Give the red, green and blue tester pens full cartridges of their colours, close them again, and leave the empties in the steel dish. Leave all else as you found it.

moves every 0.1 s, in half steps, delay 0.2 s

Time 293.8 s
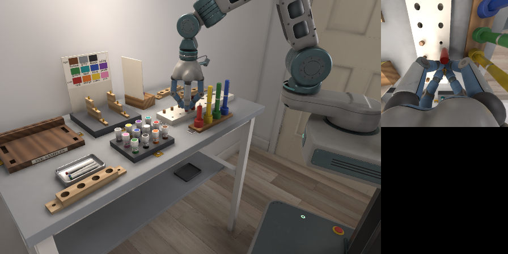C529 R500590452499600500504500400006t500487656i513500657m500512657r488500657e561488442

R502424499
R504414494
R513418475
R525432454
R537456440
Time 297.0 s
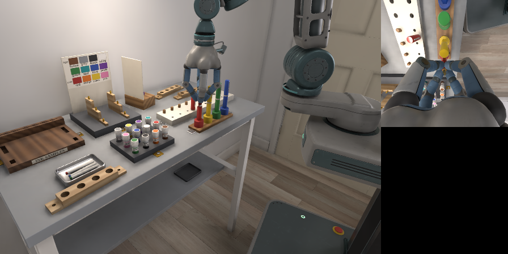C529 R510575433500600500504500400006t500487656i513500657m500512657r488500657e577482433

R500500500503522497500
R500500500506546495500
R499500498516560491500
R499500498522564486500
R497502497528568485500
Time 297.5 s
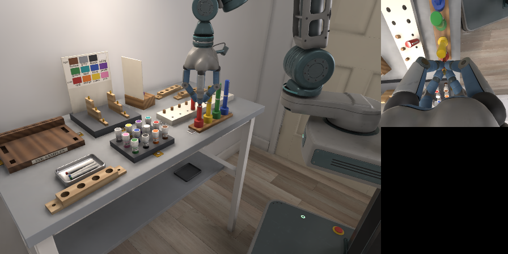C529 R510576433501600502487502401006t500487656i513500657m500512657r488500657e576482431

R498502496530572489500
R499500498526582499500
R500500500523592512500
R501500502521598517500
R502500499519598518500
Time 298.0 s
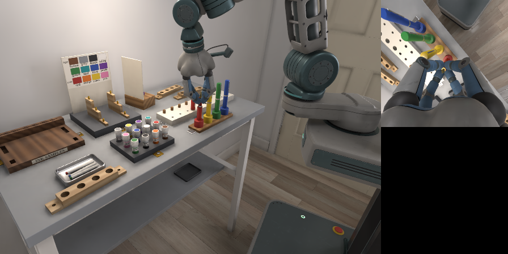C529 R510576433518597518423525441007t500486657i513500657m500512657r488500657e564485420

R502500499519598518500
R502500499520598520500i483499491r519499489
R500500500520598520500
R503500501519598518500
R501500502517598519500
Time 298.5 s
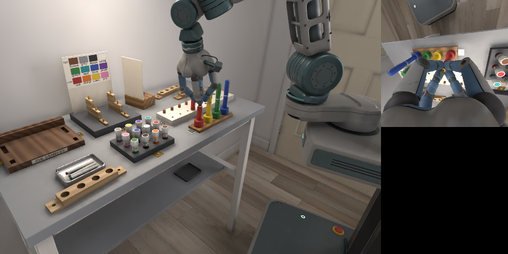C529 R510576433518597519403513522006t500486657i512500657m500512657r487500657e563485417

R500500500519598518500t500510495i484499491r520499488
R502500499519598518500i484499491r520499488
R502500499520598520500i484499491r520499488
R500498500520598520500i484499491r520499488
R500500500519598518500i484499491r520499488
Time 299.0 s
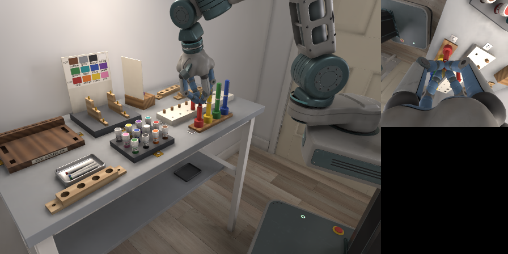C529 R510576433518597518460490591006t500487657i512500657m500512657r487500658e563486412

R500500500519598518500i484499491m500481489r520499488
R500498500520598520500i484499491r520499488
R501500502520598520500i484499491r520499488
R501500502519598518500i484499491r520499488
R501498502519598518500i483499490r519499488
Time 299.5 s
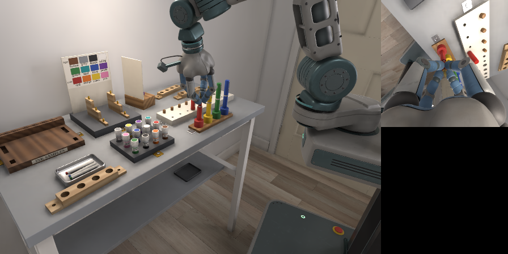C529 R510576433518597518550475583007t500487656i512500657m500513658r487500657e562486408

R500498500519592518500i483499491r519499489
R502500499512556512500i483499490r519499489
R500500500504520505500i482499490r518499489
hold
hold
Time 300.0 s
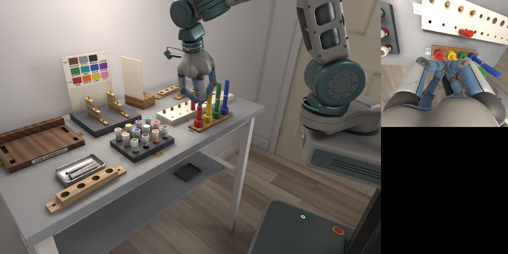C529 R510576433517597518596480517006t500487656i513500657m500512658r488500657e562488404

R500498500501496497500t500507497i486499492m500485491r514499492
R500498500499490498500t500502499i495500498m500495498r505500498
R500494500496474495500t500499500i501500500m500501500r499500500
R503490501491454491500t500497500i503500500m500503500r497500500
R501488502487428486500t500496499i504500499m500504499r496500499
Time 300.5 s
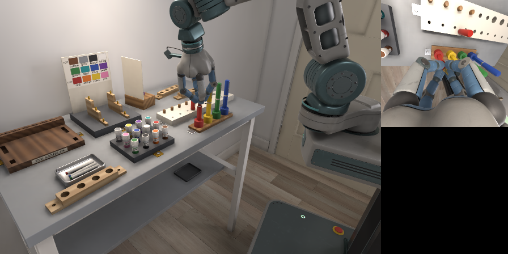C529 R510576433517597519596479518007t500487657i514500658m500513658r488500657e562488404

R500490500483408481500e501496508
R500494500482398479500t500499500i503500500m500504500r498500500e500498509
R500500500480396480500r498500501
R501500502480398480500t500499501
R501500502480398480500
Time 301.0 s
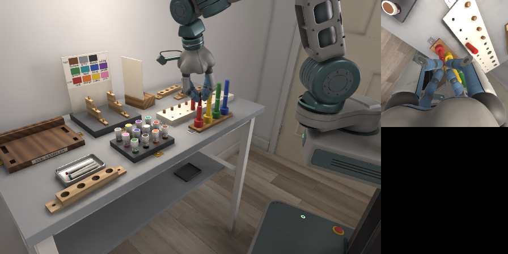C529 R510573433518597519549474584017t500482656i519500657m500518658r483500657e563486407

R500500500480396480500r499500500
R500500500480396480500
R500500500482398479500
R500500500482398479500
R500500500480398480500
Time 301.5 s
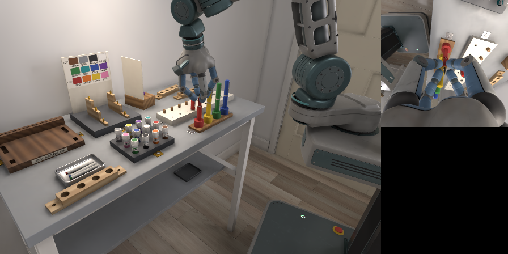C529 R510573433517597519463489592019t500481657i519500658m500519658r482500657e564485412

R500500500479398478500
R500500500482398479500
R500500500480398480500
R501498502480398480500
R501498502480398480500
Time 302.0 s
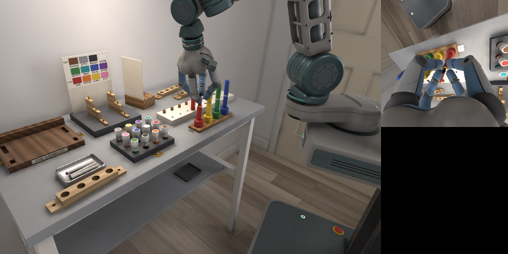C529 R510574433517597519402515511019t500481657i519500658m500519658r481500657e564485418

R500500500480396480500
R500500500482396479500
R500500500482398479500
R500500500480398480500
R500500500480398480500
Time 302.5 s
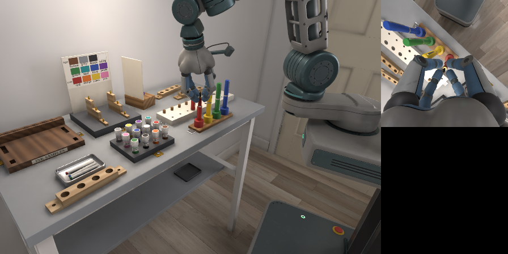C529 R510573433517597519433526430019t500481657i519500658m500519658r481500657e565485422

R500500500480398480500
R500500500480396480500
R500502500482396479500
R500508500482398479500
R500514500481404482500
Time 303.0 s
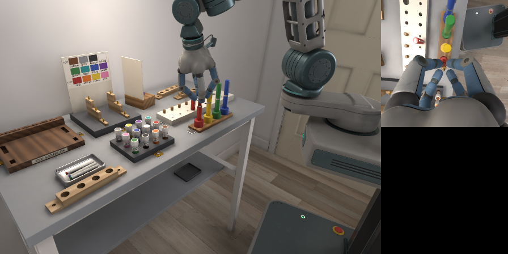C529 R510573433517597519525514404019t500481657i519500658m500519658r481500657e565485427

R501510502489440490500
R501504502497480497500
hold
R500500500
Rt500504500i495500500m500494499r504500500
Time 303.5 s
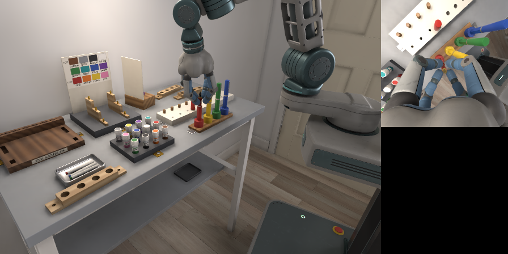C529 R510576433517597519580498439019t500481657i519500658m500519658r481500657e564486429

R499498498500502500500
R500500500500504500500t500504500i495500500m500494500r504500500
R500500500500506500500t500504500i495500500m500495500r505500500
R500500500503510501500t500499500i494500500m500498500r500500501
R500500500507530506500t500502499i495500498m500496498r504500498
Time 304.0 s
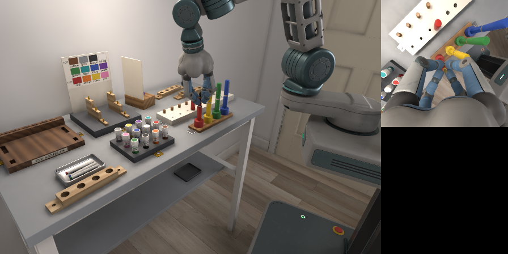C529 R510576433518597519579498438011t500485657i515500658m500514657r484500657e564486429

R500500500509554511500t500507496i489500493m500489493r511500493
R501502502514576516500t500512494i483500489m500483490r518500490
R501500502517592519500i482500489m500483490r518500490e501496482
R500500500519600518500t500511494
R500500500520602520500i483500490
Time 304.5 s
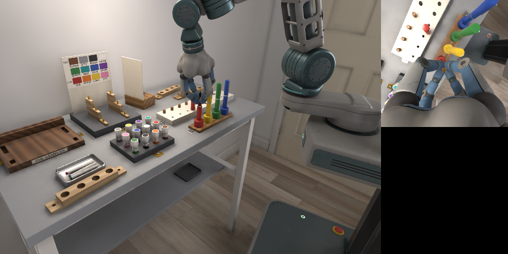C529 R510576433517597519549508413007t500486657i512500657m500512657r486500657e564486428

R501500502520602520500m500484491r516500491
R501500502520602520500
R500500500520602520500
R500498500520602520500
R501498502519602518500
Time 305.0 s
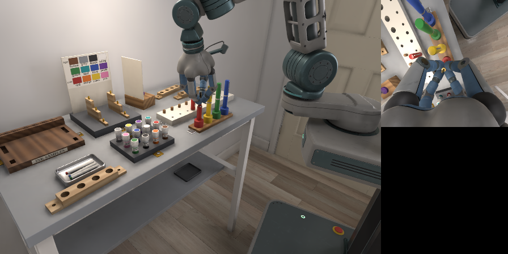C529 R510576433517597519456525414007t500486657i512500657m500512657r487500657e564485423

R501500502520602520500
R503500501520602520500
R503498501520602520500i485499491r517499490
R501500502519602518500
R503500501520602520500
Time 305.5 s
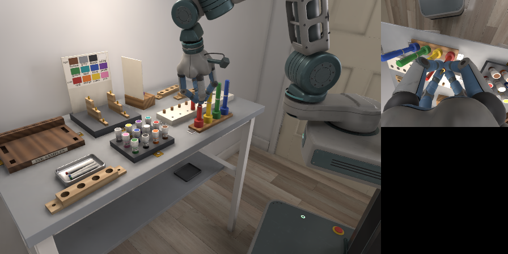C529 R510576433517597519402519492007t500486657i511500656m500512657r486500657e564485418

R503500501520602520500i486499492m499484491r519499489
R502498499520602520500
R502500499519602518500
R502500499519602518500
R502500499520602520500t500510495i486499492m499483490r519499488
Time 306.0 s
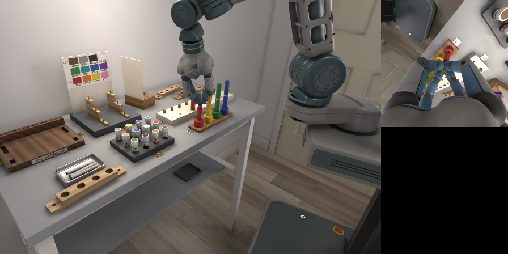C529 R510576433517597519446494584006t500487656i511500656m500512657r485500658e563486413

R502500499520602520500m499483490r519499488
R502500499520602520500i486499493m498483490r519499488
R500500500519600518500m498483490
R500500500519600518500m498483490
R500500500522602519500m498482489
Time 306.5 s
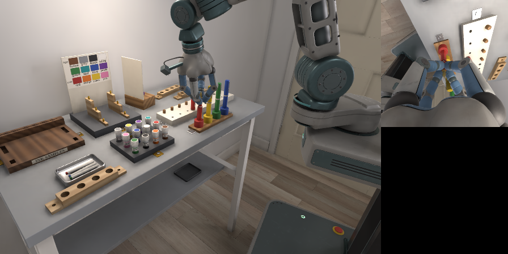C529 R510576433517597518530477592006t500487656i511500656m500512657r486500657e563486409

R502500499522602519500t500509495m498482489
R502500499519594518500i485500491m498482489r518500489
R500500500511558510500m498482489
R500500500504522505500m498482489r517500490
Rm498482489
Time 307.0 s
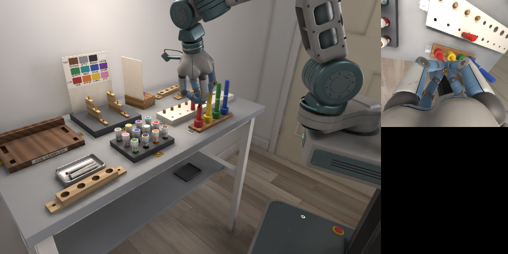C529 R510576433518597519594478525007t500487656i512500657m500513657r487500656e562488405

Rt500509496m498482489
Rt500507497i488500493m498486492r513500493
R501500502499496498500t500502499i496500498m499495498r505500498
R501498502499490498500t500499500i501500500m500501500r499500500
R500494500496474495500t500497500i503500500m500503500r497500500
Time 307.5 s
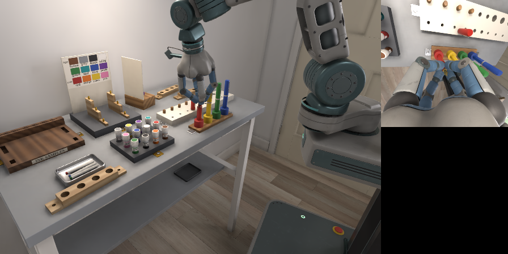C529 R510576433517597519597480515007t500487656i512500657m500513657r487500656e562488405

R500490500491454491500
R500490500486428484500
R500492500483408481500i503500500m500503500
R500496500480398480500t500499501i503500500m500503500r499500500
R501498502480396480500t500498501i503500500r498500500e502496510
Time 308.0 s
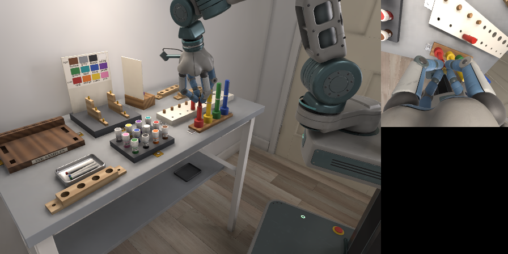C529 R510574433518597519584475549013t500484656i515500657m500515657r483500657e563487406

R501498502480398480500
R502500499480398480500m500501500
R500500500480398480500
R498500501480398480500t500499500
R500500500480396480500
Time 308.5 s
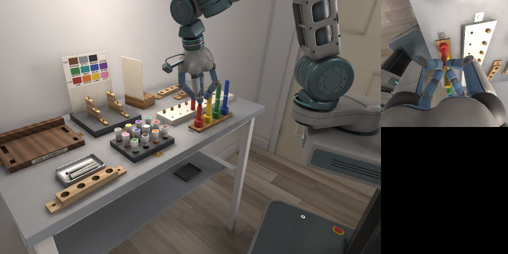C529 R510574433518597519502481598018t500482657i519500657m500518657r482500657e563486410

R501500502480396480500
R500500500480398480500
R500500500482398479500
R500500500482398479500
R500500500480398480500
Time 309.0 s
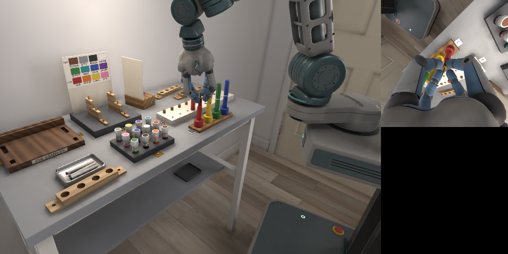C529 R510574433518597519418504557019t500481657i519500657m500519657r481500657e564485415

R500500500480398480500
R500500500480398480500
R500500500480398480500
R501500502480396480500
R501498502480396480500
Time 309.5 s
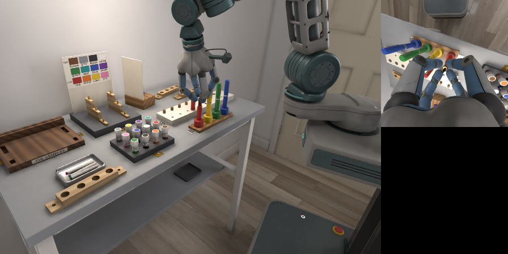C529 R510574433517597519415524454019t500481657i519500657m500519657r481500657e564485421

R500498500482398479500
R500500500482398479500
R500500500480398480500
R500500500480398480500
R500502500480398480500
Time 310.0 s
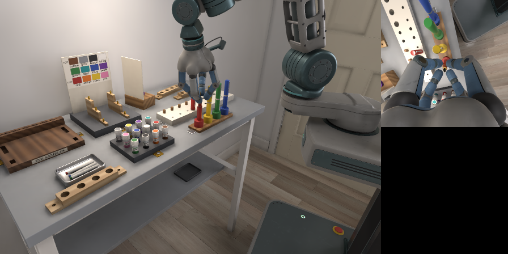C529 R510574433518597519486522403019t500481657i519500657m500519657r481500657e564485425

R500508500480396480500
R500514500483404481500
R500512500489440490500
hold
hold
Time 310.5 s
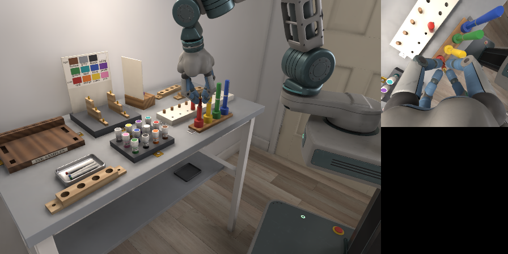C529 R510576433518597519577498436019t500481657i519500657m500519657r481500657e564486429

hold
R500500500500502500500t500504500i495500500m500495500r504500500
R500500500500504500500
R500500500503506501500t500504500m500495500r504500501
R500500500503510501500t500504500i495500500m500495500r504500500
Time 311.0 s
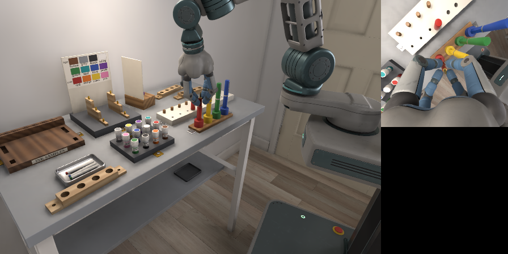C529 R510576433518597518579497439015t500483657i517500657m500517658r483500657e564486429

R500500500505530506500t500504500i495500500m500499500r499500500
R501500502509554511500t500502499i496500498m500496498r504500498
R500500500515576515500t500505496i490500494m500488493r512500494
R500500500518594516500t500510494i484500490m500482490r519500490
R500500500517600519500t500511494i483500490m500482490r519500490
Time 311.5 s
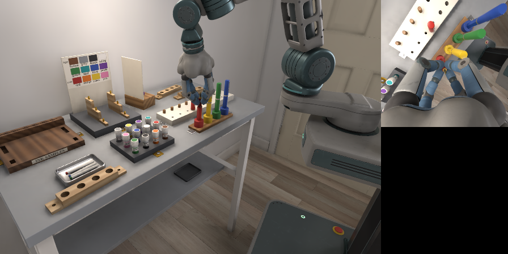C529 R510576433517597519562504422009t500486658i513500658m500514658r484500658e564486428

R501500502518602521500r518500490e500496480
R501498502520602520500r517500490
R500498500522602519500
R500500500520602520500
R500500500520602520500
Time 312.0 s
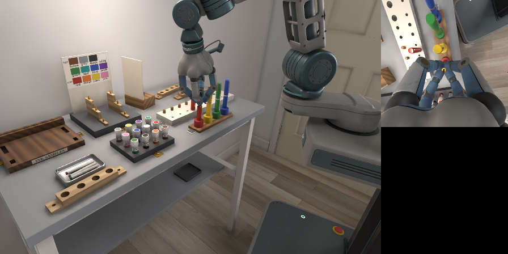C529 R510576433517597518474522406007t500486657i512500657m500512657r486500657e564485424

R500498500519602518500
R500500500519602518500
R503500501520602520500
R503498501520602520500
R503500501520602520500
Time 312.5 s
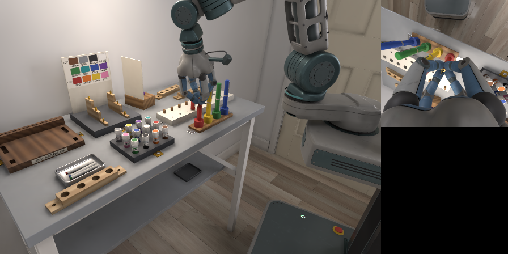C529 R510576433518597518406522473007t500486657i511500656m500512657r486500657e563485420

R500500500520602520500i486500492
R500500500519602518500
R501500502519600518500
R501498502520600520500
R502498499522602519500
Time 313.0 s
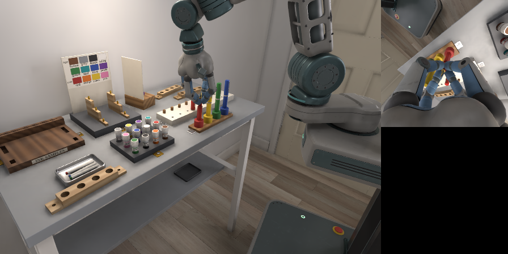C529 R510576433518597518424502565006t500487656i511500656m500512657r486500657e563485415

R502500499520602520500
R500500500520602520500
R500500500520602520500t500509495m499482489r518500489
R500500500519602518500
R503500501520600520500
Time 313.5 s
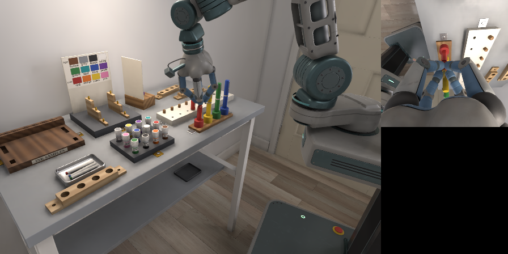C529 R510576433517597519511479597006t500487656i511500656m500513657r486500657e563486410

R501500502520600520500m499482489r517500490
R500500500520602520500m499482489
R500500500519596518500m499482489
R500498500511560510500m499482489
Rm499482489
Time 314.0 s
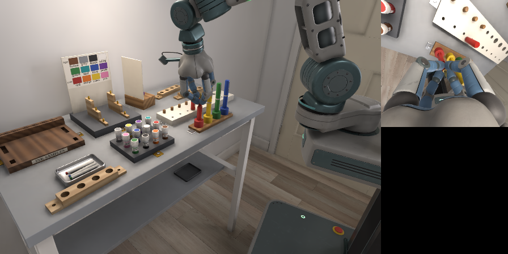C529 R510576433517597518588476541006t500488656i512500657m500513657r487500657e562487406

R500500500502502499500i484500491m499482489r516500491
Rm499482489
Rm499482489
Rt500506497i488500493m499486492r512500493
R501500502500498500500t500502499i496500498m500495498r504500498
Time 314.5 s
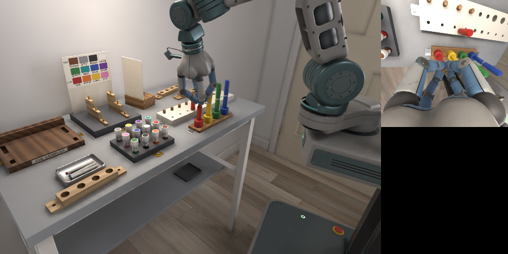C529 R510576433518597519597479515006t500488656i512500657m500513657r487500656e562488405

R501498502499492498500t500499500i501500500m500501500r499500500
R500494500496474495500t500497500i503500500m500503500r497500500
R500490500491452491500i503500500
R502490499487426486500
R500492500483408481500i503500500m500503500r499500500
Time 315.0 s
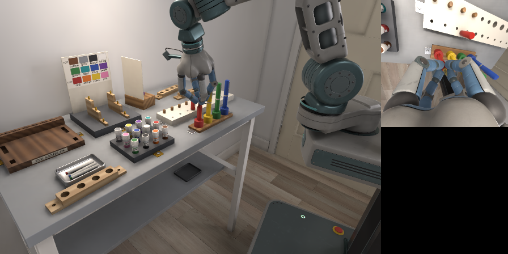C529 R510576433518597519593477529012t500485656i515500657m500516658r484500657e562488405

R500494500480400480500t500498501m500503500r498500501
R501498502480398480500i502500500
R501500502480398480500t500498501
R500500500480398480500r499500500
R500500500480396480500i501500500r499500500
